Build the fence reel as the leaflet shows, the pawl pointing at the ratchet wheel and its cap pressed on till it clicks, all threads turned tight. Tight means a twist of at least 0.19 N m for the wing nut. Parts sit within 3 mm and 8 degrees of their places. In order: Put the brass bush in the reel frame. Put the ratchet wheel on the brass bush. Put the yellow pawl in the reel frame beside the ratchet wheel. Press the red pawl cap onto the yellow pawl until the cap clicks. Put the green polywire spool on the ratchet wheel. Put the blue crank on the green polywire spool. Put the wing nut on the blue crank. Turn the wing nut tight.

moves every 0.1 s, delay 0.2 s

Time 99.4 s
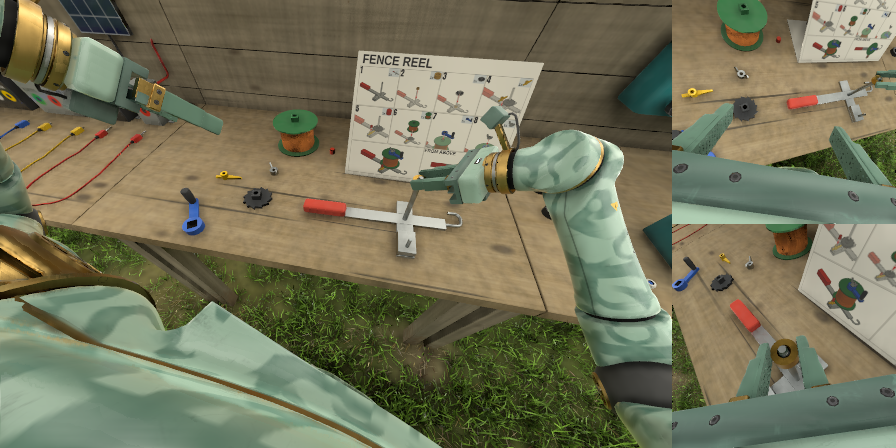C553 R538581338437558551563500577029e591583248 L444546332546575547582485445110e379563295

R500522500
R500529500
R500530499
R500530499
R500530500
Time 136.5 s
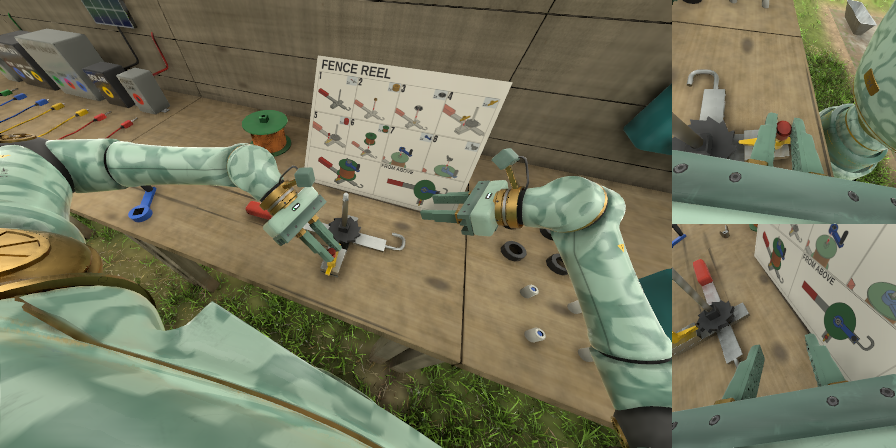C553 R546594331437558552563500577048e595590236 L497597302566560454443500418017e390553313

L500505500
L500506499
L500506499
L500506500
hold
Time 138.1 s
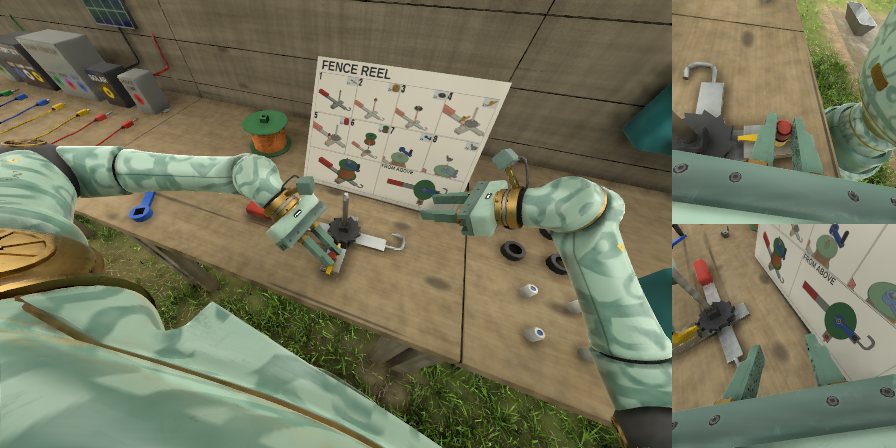C553 R546594331437558552563500577048e595590237 L497602302567559454443500418017e391555314

hold
L500505500
L500501500
hold
hold
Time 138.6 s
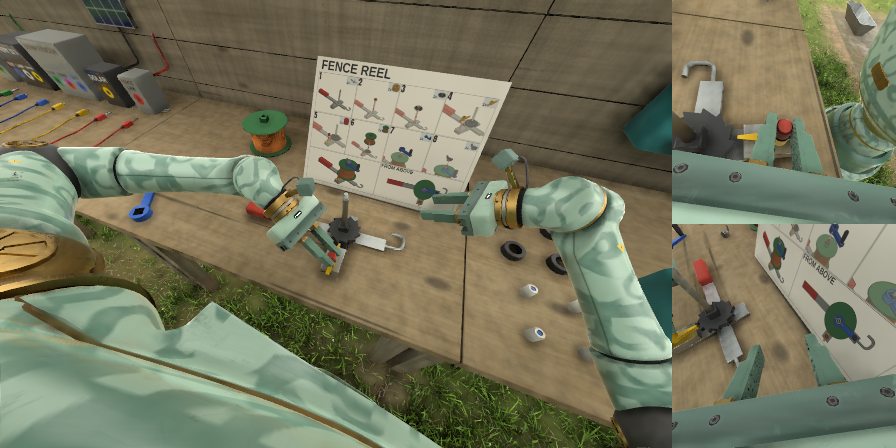C553 R546594331437558552563500577048e595590237 L497603302567559454443500418017e391555314

hold
hold
L500500500
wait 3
L500500500500500500519
hold
hold
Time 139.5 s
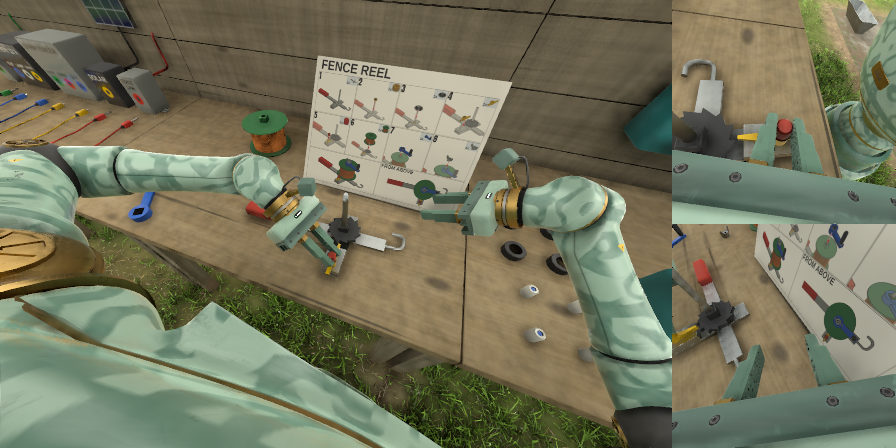C553 R546594331437558552563500577048e595590236 L497603302566560454443500418017e391555314

hold
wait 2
L500493499
L500487499
L499486500
L499488500
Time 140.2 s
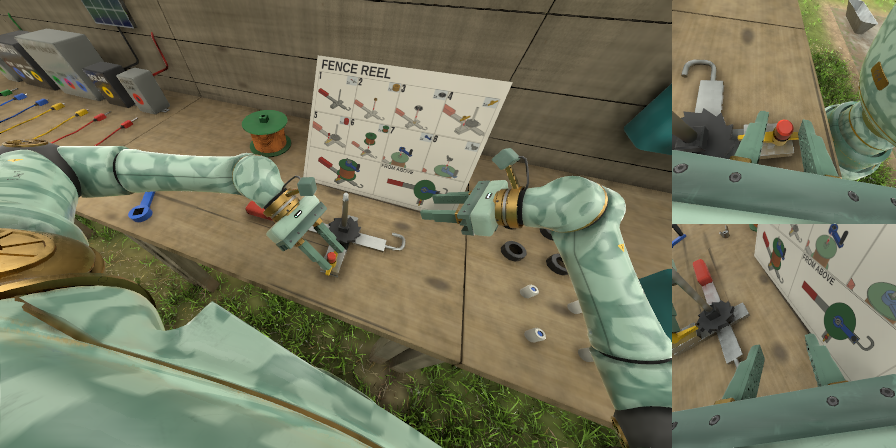C553 R546594331437558552563500577048e595590236 L497602302566560454443500418036e391555313

L500493499
hold
L500500499
L499500499500500500464
hold
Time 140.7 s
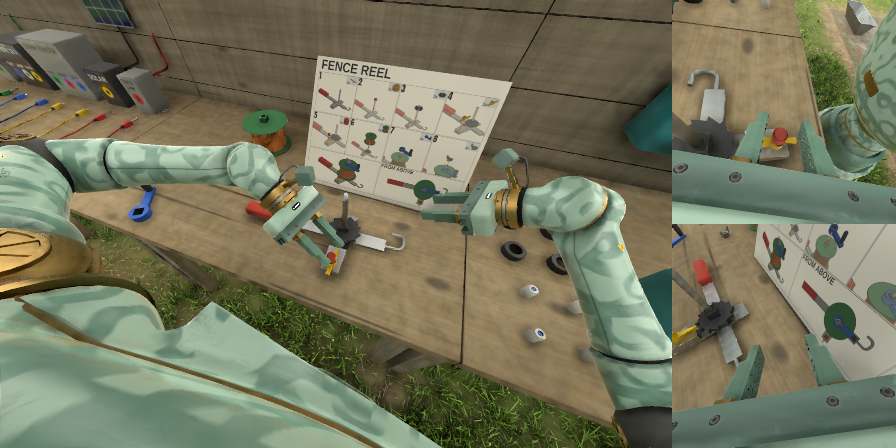C553 R546594331437558552563500577048e595590236 L497597302566560455443500418036e390553313

hold
hold
L500500500
L500503500
L500505500
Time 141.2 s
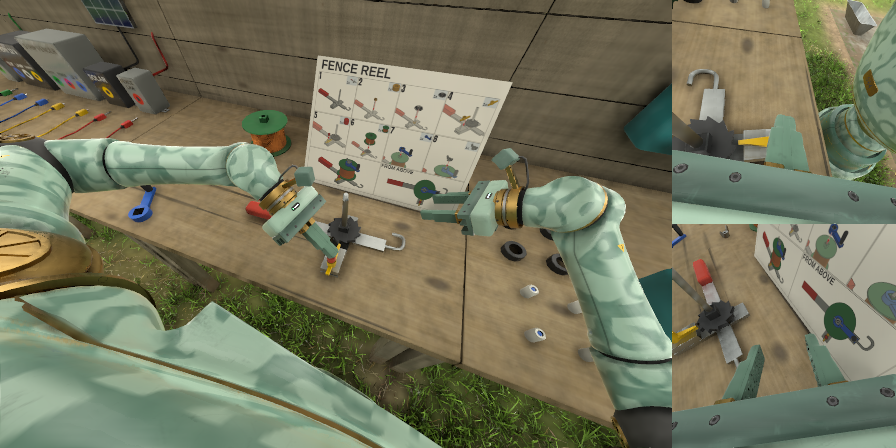C553 R546594331437558552563500577048e595590236 L497597302566560454443500418000e390553313

L500506500
L500508499
L500511499
L499513500
L498515501
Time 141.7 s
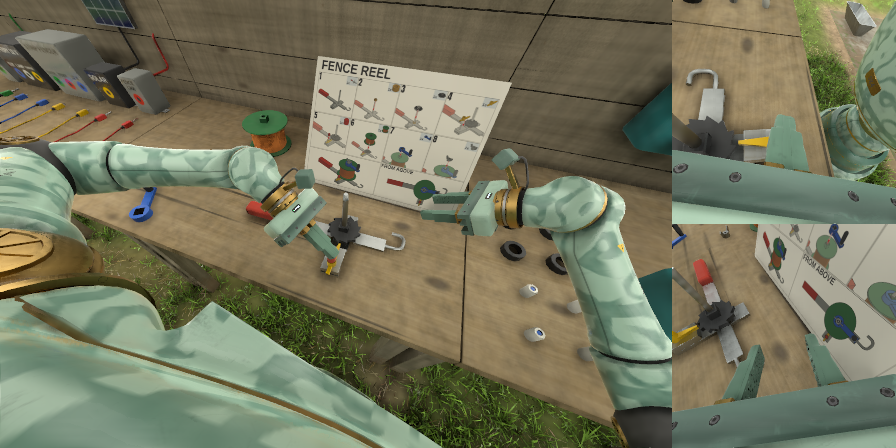C553 R546594331437558552563500577048e595590237 L497598302566559454443500418000e390554314

L498517502
hold
hold
L500501502500500500510
L499501502500500500505
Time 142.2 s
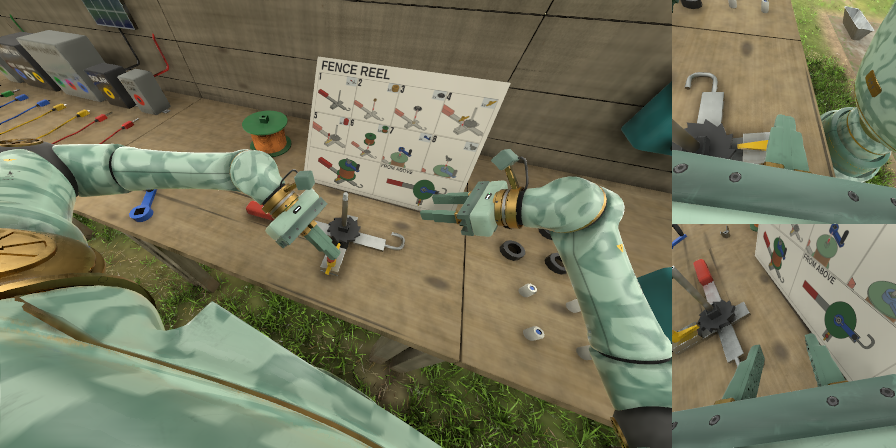C553 R546594331437557552563500577048e595590237 L498599302568557454443501418000e390555314

R500499501 L500501501
hold
hold
L497498501502500504500
L495496501503499506500
